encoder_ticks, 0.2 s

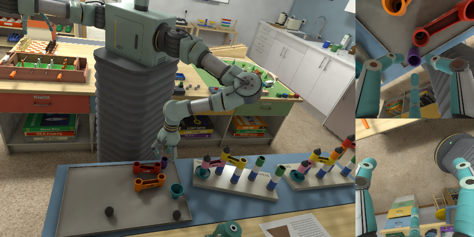R joints 96 25 74 115 36 124 -95, 164 -588 368, 0 0 -100, 0 100 0, 142, tips 0 -82 147, 71 41 147, -71 41 147. L joints 76 78 -124 137 -151 73 -1, 236 354 85, 0 0 -100, 63 -78 0, 44, tips 0 30 147, 26 -15 147, -26 -15 146. Torso joints 443. Base. Camera 906 669 777, -76 -33 -55, -50 85 17
3144,2330,2887,3359,2453,3459,967,142,0,-82,147,71,41,147,-71,41,147,2918,2941,633,3610,331,2878,2035,44,0,30,147,26,-15,147,-26,-15,146,443,0,0,2048

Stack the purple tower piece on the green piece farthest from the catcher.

3145,2330,2886,3359,2453,3459,967,142,0,-82,147,71,41,147,-71,41,147,2865,2906,629,3566,298,2835,2078,39,0,26,147,22,-13,147,-23,-13,146,443,0,0,2048
